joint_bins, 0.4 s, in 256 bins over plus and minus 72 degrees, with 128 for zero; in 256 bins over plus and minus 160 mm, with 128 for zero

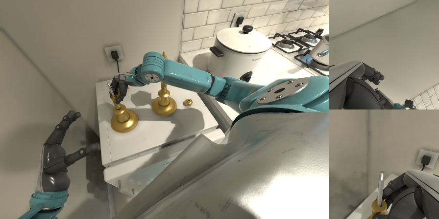R joints 35 44 -35 121 40 -67 72, 494 -147 166, 8 56 -82, 99 -17 -2, 19, tips 14 29 124, 23 62 126, 6 63 125. L joints -5 21 -30 130 86 -13 34, 347 -6 278, 0 -94 35, -100 0 0, 96, tips 15 12 123, 21 -106 124, 4 -106 125. Torso joints 365. Base. Head -43 53. Camera 104 -50 562, 44 -40 -80, -68 -74 0

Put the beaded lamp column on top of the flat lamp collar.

127 128 127 127 127 130 128 11 128 125 129 128 129 129 128 130 129 128 128 128 128 128 128 128 255 128 128 128 128 128 128 128 128 128 128 128 128 128 128 128
